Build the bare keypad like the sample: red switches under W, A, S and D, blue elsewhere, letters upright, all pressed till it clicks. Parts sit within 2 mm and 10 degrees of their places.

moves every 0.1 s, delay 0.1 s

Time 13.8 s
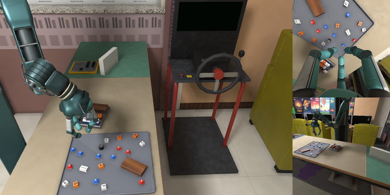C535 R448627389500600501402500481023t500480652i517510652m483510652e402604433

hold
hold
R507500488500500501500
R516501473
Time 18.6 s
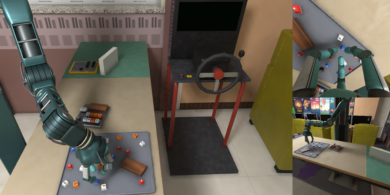C535 R462654365500600500402500479023t500480652i517510652m483510652e411594418

R499504500
hold
R500501500
hold
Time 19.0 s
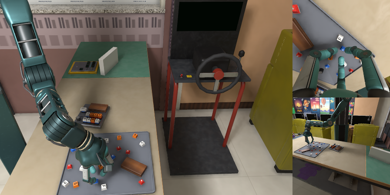C535 R462655365500600500402500479023t500480652i517510652m483510652e411594418

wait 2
R500496500
R500493500500501500500
R500497501
R500502501
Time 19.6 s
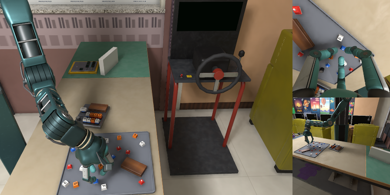C535 R462654365500600500402500480023t500480652i517510652m483510652e411594418

R500505500
hold
R500502500
R500501500
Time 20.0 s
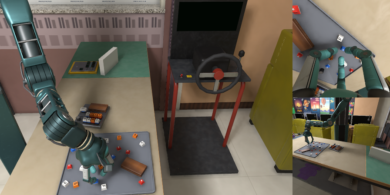C535 R462655365500600500402500480023t500480652i517510652m483510652e411594418

hold
hold
hold
R500496500500499500500
R500493501
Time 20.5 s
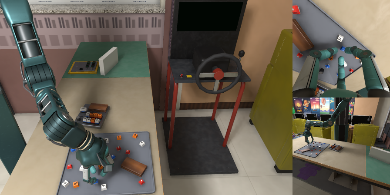C535 R462655365500600500402500480023t500480652i517510652m483510652e411594418

R500496500
R499503501
R500505500
R500503500
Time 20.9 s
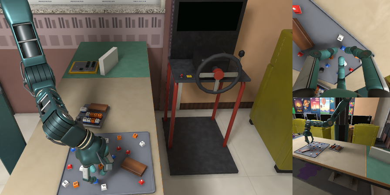C535 R462655365500600500402500479023t500480652i517510652m483510652e411594418

hold
R500501500
hold
hold
hold
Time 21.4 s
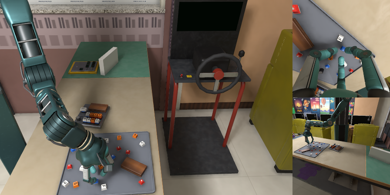C535 R462655365500600500402500479023t500480652i517510652m483510652e411594418

R500496500500499500500
R500493500
R500496500500499500500
R499502500
R500505500
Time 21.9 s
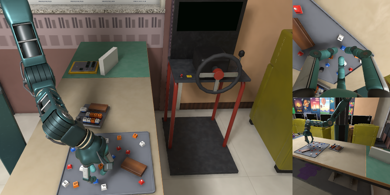C535 R462654365500600500402500478023t500480652i517510652m483510652e411594418

R500504500
hold
hold
hold
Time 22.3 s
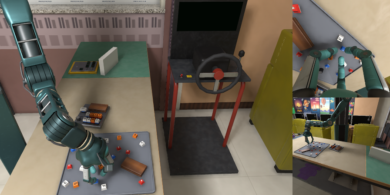C535 R462655365500600500402500478023t500480652i517510652m483510652e411593418

R500496500
R501494500500501500500
R501497500
R500503500
R500504500
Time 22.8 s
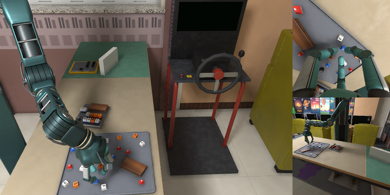C535 R462654365500600500402500479023t500480652i517510652m483510652e411594418

R500503500
hold
R500501500
hold
